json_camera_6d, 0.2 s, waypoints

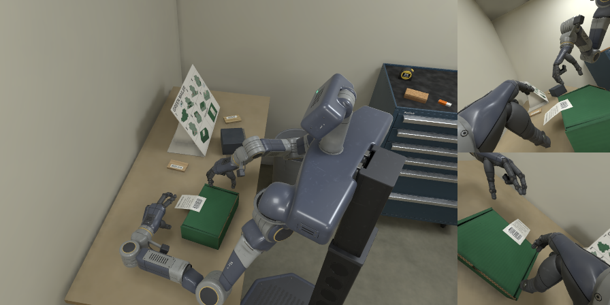R -26 127 1478, -1 74 68, -98 -15 14, 73, tips 15 3 125, 23 91 125, 6 91 126, -9 40 66, -21 39 60. L -219 222 1383, 35 1 94, -11 99 3, 96, tips 15 12 123, 24 -105 125, 6 -107 126, -10 -40 67, -21 -39 60. Base. Camera 1241, 2 -74 -68
{"right": {"position": [-0.026, 0.127, 1.478], "rotation": [-0.208, 0.660, -0.722, -0.978, -0.151, 0.144], "gripper": 0.073, "thumb": [0.015, 0.003, 0.125], "index": [0.023, 0.091, 0.125], "middle": [0.006, 0.091, 0.126], "ring": [-0.009, 0.040, 0.066], "little": [-0.021, 0.039, 0.060]}, "left": {"position": [-0.219, 0.222, 1.383], "rotation": [0.929, 0.115, -0.352, -0.111, 0.993, 0.031], "gripper": 0.096, "thumb": [0.015, 0.012, 0.123], "index": [0.024, -0.105, 0.125], "middle": [0.006, -0.107, 0.126], "ring": [-0.010, -0.040, 0.067], "little": [-0.021, -0.039, 0.060]}, "base": [0.000, 0.000, 0.000]}

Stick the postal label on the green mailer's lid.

{"right": {"position": [-0.026, 0.134, 1.486], "rotation": [-0.208, 0.660, -0.722, -0.978, -0.151, 0.144], "gripper": 0.073, "thumb": [0.015, 0.003, 0.125], "index": [0.023, 0.091, 0.125], "middle": [0.006, 0.091, 0.126], "ring": [-0.009, 0.040, 0.066], "little": [-0.021, 0.040, 0.060]}, "left": {"position": [-0.220, 0.227, 1.394], "rotation": [0.924, 0.084, -0.373, -0.073, 0.996, 0.043], "gripper": 0.090, "thumb": [0.015, 0.000, 0.125], "index": [0.024, -0.097, 0.126], "middle": [0.006, -0.099, 0.126], "ring": [-0.010, -0.040, 0.066], "little": [-0.021, -0.038, 0.060]}, "base": [0.000, 0.000, 0.000]}
